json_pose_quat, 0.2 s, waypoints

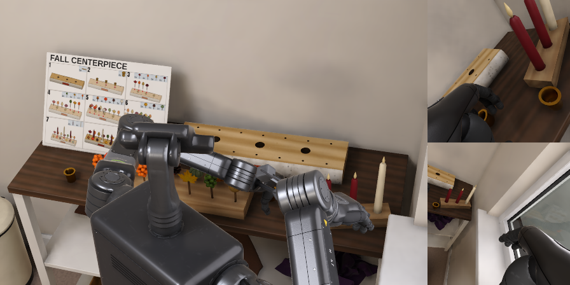R 187 -263 460, 0 0 -100, 100 0 0, 96, tips 15 -12 123, 21 106 124, 4 106 125, -13 107 122, -28 104 102. L 490 156 56, 9 1 -100, -99 -10 -9, 52, tips 15 -13 124, 24 -80 125, 6 -81 125, -10 -40 66, -21 -39 60. Base. Camera -560 -802 1446, 51 58 -63, 72 -69 -6
{"right": {"position": [0.187, -0.263, 0.460], "rotation": [0.001, -0.707, -0.707, -0.001], "gripper": 0.096, "thumb": [0.015, -0.012, 0.123], "index": [0.021, 0.106, 0.124], "middle": [0.004, 0.106, 0.125], "ring": [-0.013, 0.107, 0.122], "little": [-0.028, 0.104, 0.102]}, "left": {"position": [0.490, 0.156, 0.056], "rotation": [0.032, -0.740, 0.671, -0.031], "gripper": 0.052, "thumb": [0.015, -0.013, 0.124], "index": [0.024, -0.080, 0.125], "middle": [0.006, -0.081, 0.125], "ring": [-0.010, -0.040, 0.066], "little": [-0.021, -0.039, 0.060]}, "base": [0.000, 0.000, 0.000]}

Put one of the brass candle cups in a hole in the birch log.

{"right": {"position": [0.187, -0.263, 0.459], "rotation": [0.000, -0.707, -0.707, 0.000]}, "left": {"position": [0.492, 0.137, 0.057], "rotation": [0.034, -0.766, 0.641, -0.030], "little": [-0.021, -0.039, 0.059]}, "base": [0.000, 0.000, -0.001]}
